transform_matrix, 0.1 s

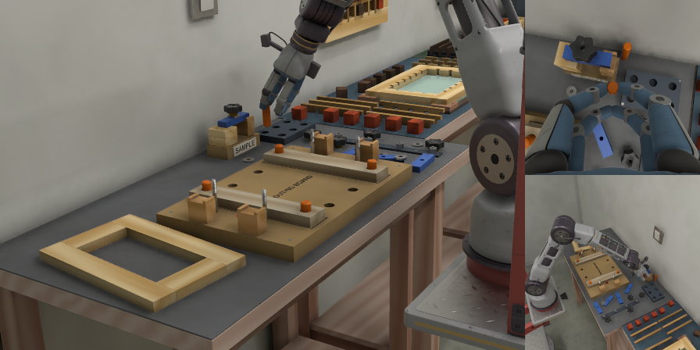R 920 -209 66, 46 9 -88, 21 -98 2, 10, tips 18 -12 146, 18 14 146, -18 4 142, -18 -5 142. Base. Camera -60 1215 531, 55 -77 -34, -82 -57 -5
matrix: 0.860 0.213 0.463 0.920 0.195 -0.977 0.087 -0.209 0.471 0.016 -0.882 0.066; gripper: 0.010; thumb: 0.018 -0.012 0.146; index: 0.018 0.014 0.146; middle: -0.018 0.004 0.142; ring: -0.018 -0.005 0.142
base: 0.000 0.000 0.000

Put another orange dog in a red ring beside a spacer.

matrix: 0.839 0.331 0.432 0.885 0.300 -0.943 0.142 -0.164 0.454 0.011 -0.891 0.075; gripper: 0.000; thumb: 0.018 0.013 0.132; index: 0.018 -0.023 0.123; middle: -0.018 -0.022 0.125; ring: -0.018 0.021 0.125
